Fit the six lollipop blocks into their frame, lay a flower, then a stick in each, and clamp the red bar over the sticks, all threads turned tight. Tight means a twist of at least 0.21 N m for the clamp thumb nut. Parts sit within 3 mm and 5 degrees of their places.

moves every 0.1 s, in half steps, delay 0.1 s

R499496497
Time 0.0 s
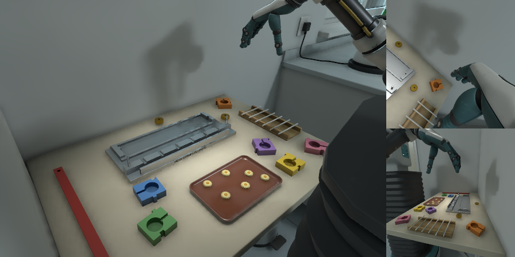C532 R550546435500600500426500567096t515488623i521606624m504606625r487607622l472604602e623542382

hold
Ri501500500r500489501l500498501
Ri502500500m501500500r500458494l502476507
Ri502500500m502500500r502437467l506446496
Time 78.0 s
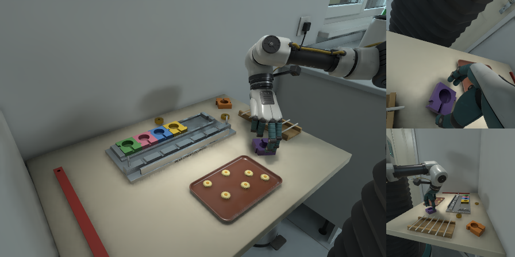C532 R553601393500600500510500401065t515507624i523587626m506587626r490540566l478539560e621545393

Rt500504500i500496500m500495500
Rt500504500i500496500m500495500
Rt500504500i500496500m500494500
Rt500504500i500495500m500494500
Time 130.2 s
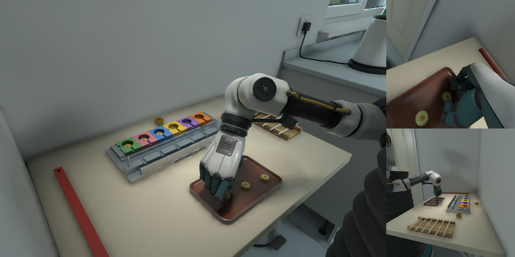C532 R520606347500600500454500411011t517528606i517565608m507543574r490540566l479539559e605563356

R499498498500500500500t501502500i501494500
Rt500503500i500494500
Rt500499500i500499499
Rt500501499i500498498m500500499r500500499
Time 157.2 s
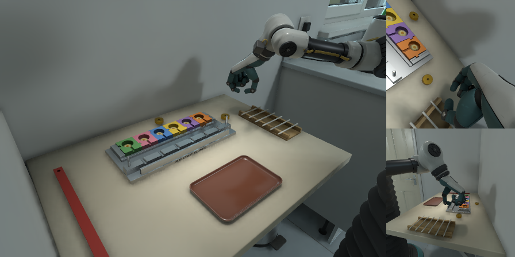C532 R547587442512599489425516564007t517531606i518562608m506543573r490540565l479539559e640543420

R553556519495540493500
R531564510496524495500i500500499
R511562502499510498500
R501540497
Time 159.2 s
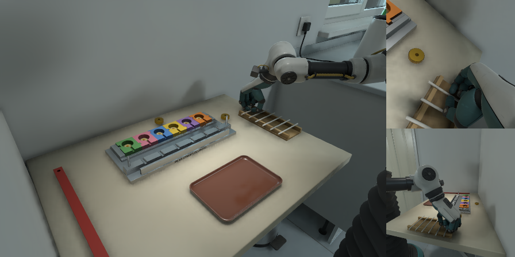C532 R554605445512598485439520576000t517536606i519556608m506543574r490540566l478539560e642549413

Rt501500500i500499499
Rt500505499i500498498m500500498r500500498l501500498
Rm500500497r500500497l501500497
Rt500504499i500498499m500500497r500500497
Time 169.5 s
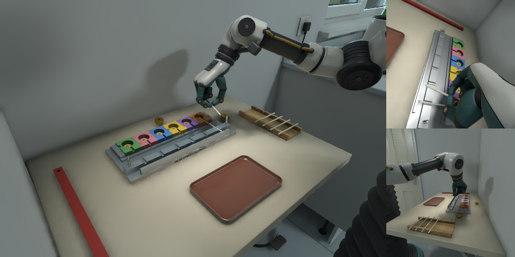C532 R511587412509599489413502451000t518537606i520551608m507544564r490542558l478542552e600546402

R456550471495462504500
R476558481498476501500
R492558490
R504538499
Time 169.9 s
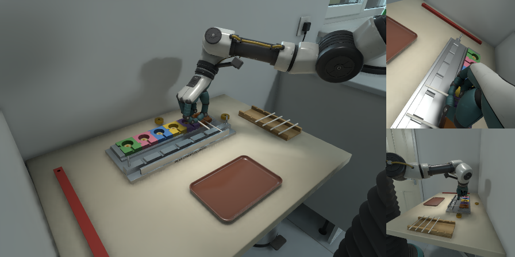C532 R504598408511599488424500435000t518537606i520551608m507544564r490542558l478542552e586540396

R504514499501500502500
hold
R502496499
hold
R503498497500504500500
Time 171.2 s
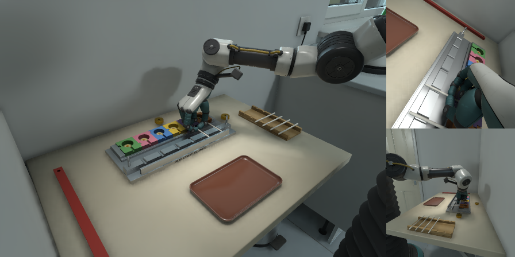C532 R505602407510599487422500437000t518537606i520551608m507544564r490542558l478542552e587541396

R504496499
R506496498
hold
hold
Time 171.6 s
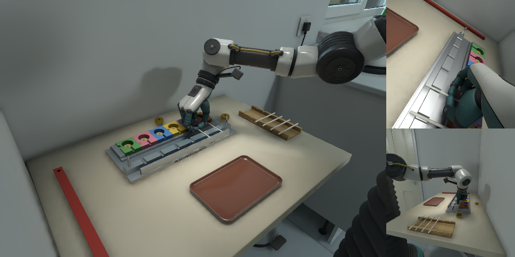C532 R505602407510599487422500437000t518537606i520551608m507544564r490542558l478542552e587541396

hold
Rt500502500i500498499
R502498499t500501500i500499500
Rt500498500i500502500
R501496497t500495501i500504500
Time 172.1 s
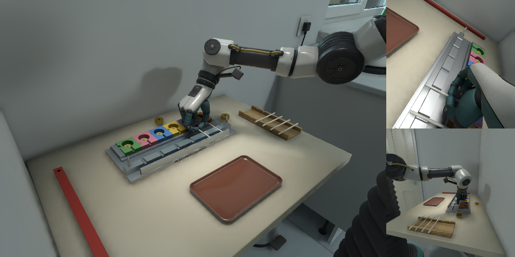C532 R505603408510599487422500437000t518537606i519552608m507544564r490542558l478542552e587541396

R501492497t500491501i499511500m500500502r500500502l500499501
R501484497t500495501m500499505
R503472497t500499500i499506500m500499507r501497504l501498503
R503462497t500501499m500500506r501498504l501498504
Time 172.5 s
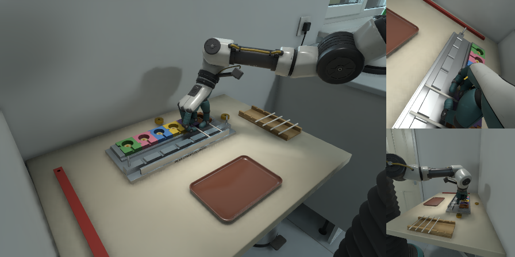C532 R505601408510599487422500437008t518530607i519562608m507544568r490541560l478541553e588541396

R503470497m499500505r500498503l501498503
Rr500500502l501499503
Rr500500502l500500502
Rm500500501
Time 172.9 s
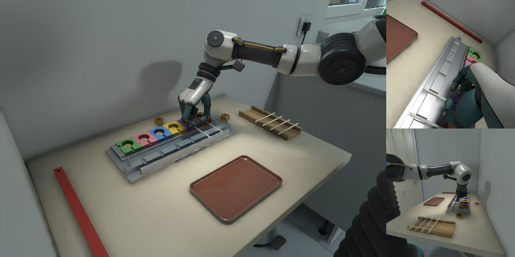C532 R505597407510599487422500437007t518531606i518563608m506543574r490539564l479538557e589542397

Rr500501501l500500501
Rr500501501l500501501
R504482499500502500500
R504456501500504500500
R517438507503514501500
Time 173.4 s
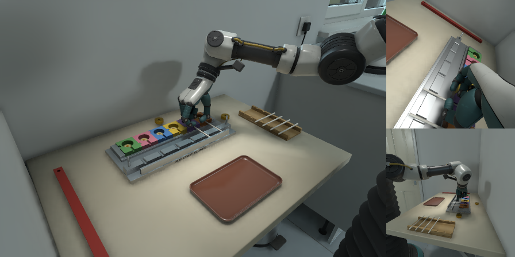C532 R505595407510599487422500438007t518531606i518563608m506543574r491540565l479539559e590542397

R541440515506528498500
R567456523507546495500
R581472531509558495500
R591486536509566495500
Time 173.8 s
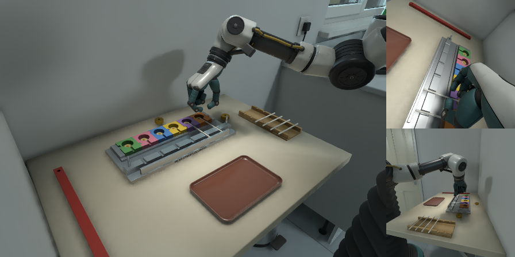C532 R514585412508599489409503458007t518531606i518563608m506543574r491540565l479539559e609549404

R596494538508572493500
R596498538507574491500
R594498537507574489500
R594498537505572490500
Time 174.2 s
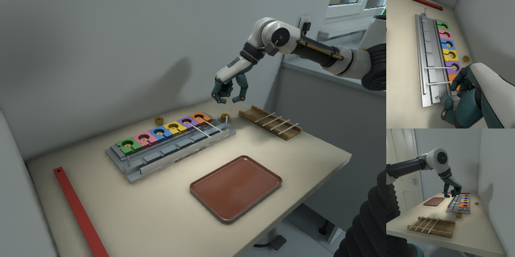C532 R534584420508599491401509508007t518531606i518563608m506543574r491540565l479539559e634549413

R592502538502572489500
R590508538502570489500
R583516536502566487500
R573532532500558489500
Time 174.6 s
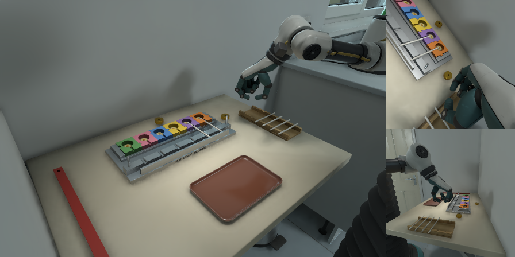C532 R553585428510599489418515555007t518531606i518563608m506543574r491540565l479539559e650541420

R559550528499548492500
R543562519500534494500
R520566508499516496500
R504552501
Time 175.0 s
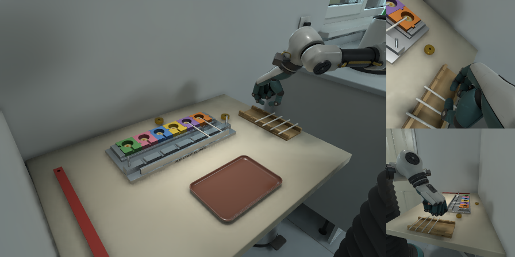C532 R564596433511598485439519577007t518531606i518563608m506543574r491540565l479539559e655544416

R499526498
R499504498502500499500
hold
hold
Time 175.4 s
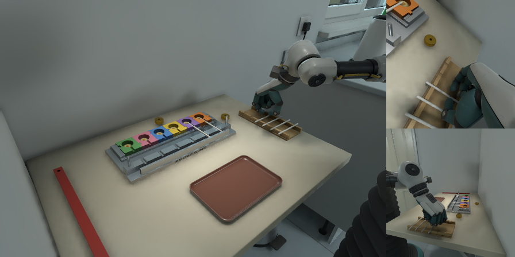C532 R564601433512598485439519577007t518531606i518563608m506543574r491540565l479539559e655546413

R496512499t500505501i500495500
R494524500
R496522499t500504500i501495500
Ri501494500
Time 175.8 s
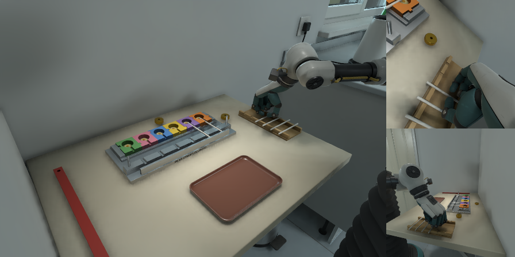C532 R564604433512598485439519577001t518535607i518559608m506543574r491540566l479539559e654549410

Rt500501500
Rt499496500i500495499
Rt500500499i500498498
Rt500503498i500496498m500500497r500501498l500500498
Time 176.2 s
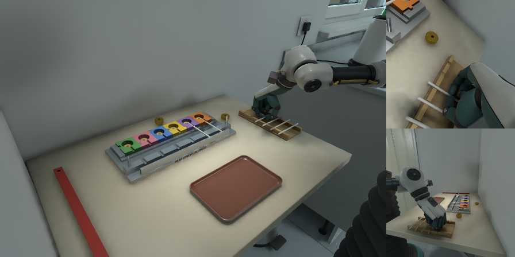C532 R564605433512598485439519577000t517535607i519553608m506543574r491540565l479539559e654549410

Rt500504500i500498500m500501500r500500501l500500501
Rt500501501i500501501m500500501
Rt500501500i500499500m500500501r500500501l501500501
R499498498t501502498i501497498m500500497r500500497l501500497
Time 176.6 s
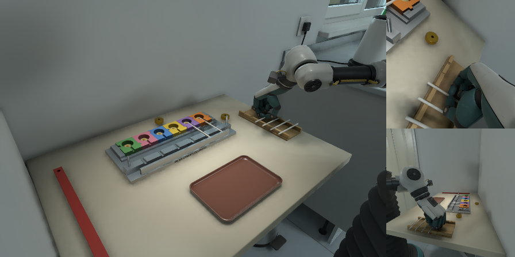C532 R564605433512598485439519577000t517537606i519553608m506543574r491540566l478539560e654549410

R499494498m500500497l501500497
R499488498t500504498i500496498m500500497r500500497
R499466498m500500497r499500497l500500498
R497446497500498500500m500500497l500500498
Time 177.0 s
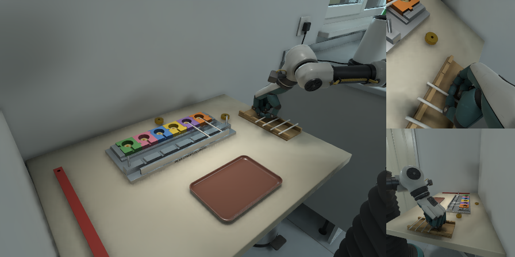C532 R564604433512598485439519577000t518537606i519552608m506543570r491540563l479539557e654547412

R487432494500492500500t500503499m500500497r500500497l500500498
R476432487500486500500m500500497r500501497l500501498
R458440477501474504500
R442450468500462506500
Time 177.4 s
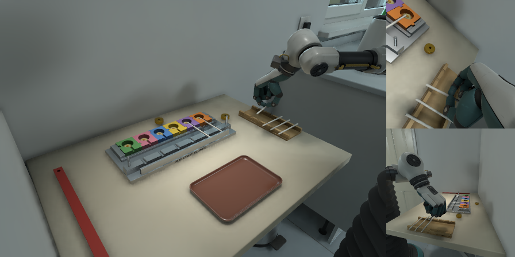C532 R561591432512598486433519572000t517537606i519552608m506543566r490540559l479540554e652542419

R427464462498454507500i501497498m500501498r500501499l500501498
R420476458499448509500
R413486457499444509500
R409492454499440509500
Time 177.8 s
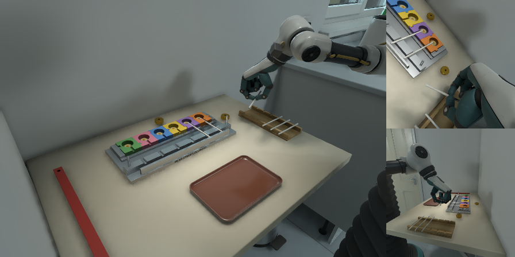C532 R546584425511599489412515546000t517537606i520552608m506544564r490541558l478541552e639550412

R407494452497438510500
R406496450495436510500
R405498453495438510500
R407498454494438508500
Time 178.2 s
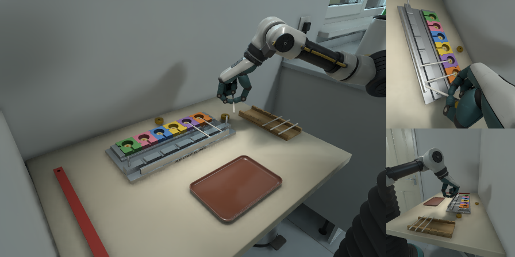C532 R526584415509599491401510503000t517537606i520552608m506544564r490542558l478541552e619554402

R409500454493438509500
R412502455492440507500
R420510460494446506500
R425516463493450505500
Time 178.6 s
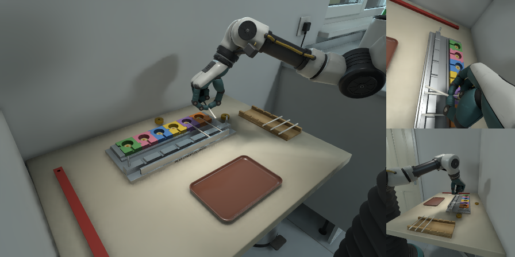C532 R507585406509599489408504461000t517537606i520552608m506544564r490542558l478541552e596547395

R443530469495460504500
R458538477497472503500
R473546484498480501500
R485550488498488501500
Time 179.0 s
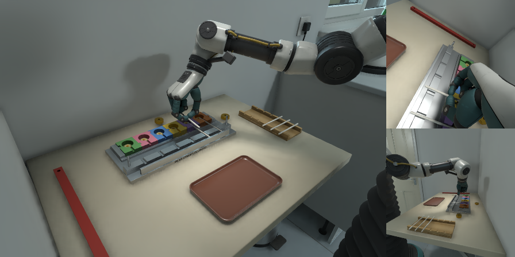C532 R496592401510599488421500439000t517537606i520552608m506544564r490542558l478541552e579536391

R496550495501494502500
R504532499
R504508499
hold
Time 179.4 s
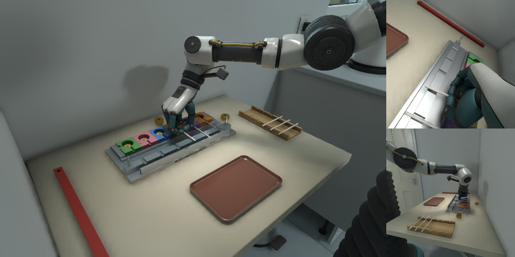C532 R494601400510599488424500435000t517537606i520552608m506544564r490542558l478541552e575531390

hold
R505500496500508500500
R507502495500514500500
R509506495500512500500
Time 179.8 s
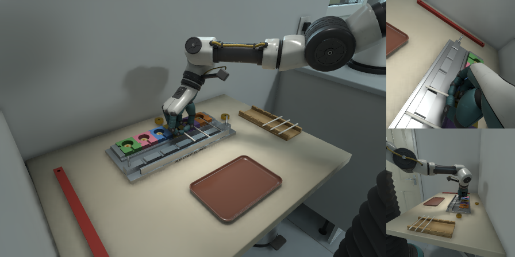C532 R495601400510599488422500438000t517537606i520552608m506544564r490542558l478541552e577535390

R505504496
hold
hold
hold
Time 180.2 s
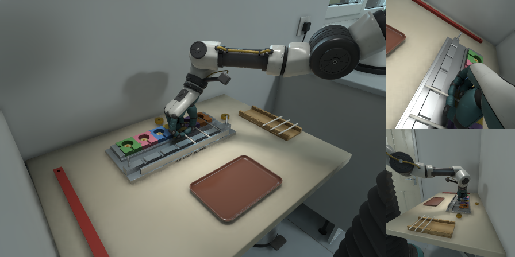C532 R495602399509599487420500441000t517537606i520552608m506544564r490542558l478541552e578536389

hold
hold
R504498499t501502500i500498499
R502500499t500501500i500499500
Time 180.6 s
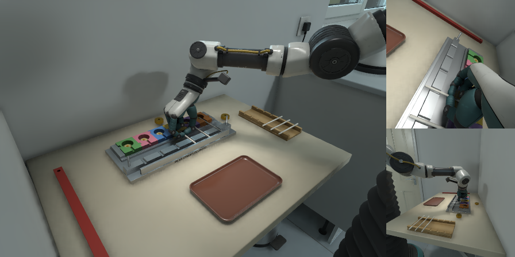C532 R495602399509599487420500441000t517537606i520552608m506544564r490542558l478541552e578536389

Rt500498500i500502500
R501496497t500495500i500504500
R503492497t500492500i499511500m500500502r500500502l500499501
R503484497t500494501m500499505r500498503l500500503
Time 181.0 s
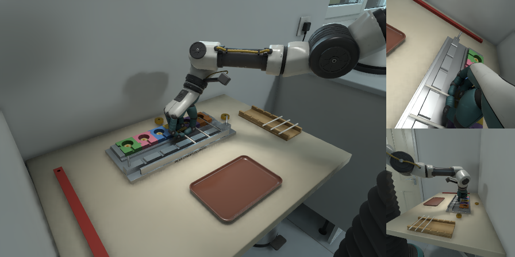C532 R495603399509599487420500441000t517534606i519555608m506544564r490542558l478541552e578536389

R504472499t500498500i499506500m500499507r500497504l500499503
R503462497t500501500m500500506r500498503
R501468497i499500500m500500505r500500502l500500502
Rr500500502l500500502
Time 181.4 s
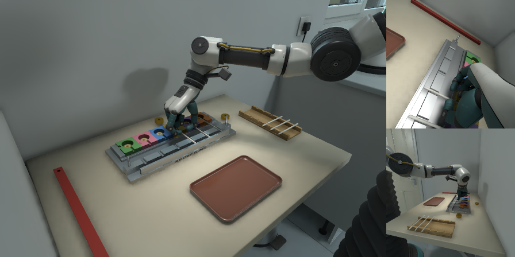C532 R495597399509599487420500441007t517531606i518563608m506544572r490539562l478540555e580538390

Rr500500502
Rr500501503l501499503
R501492497l501499503
R504470499
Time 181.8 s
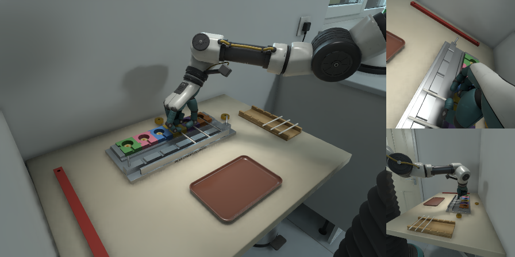C532 R495597399509599487420500441006t517531606i518563608m506543574r490540565l478540558e580538390

R511448500500504500500
R529442509502516499500
R548448515506526498500
R569464522507538495500
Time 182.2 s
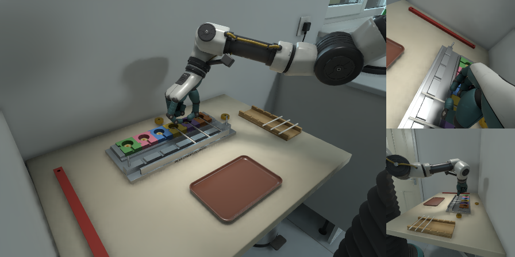C532 R499588401508599488416501446006t517531606i518563608m506543574r490540566l479539560e589544392

R585476529507548495500
R597488534506558494500
R602494536506560494500
R604496537508562493500
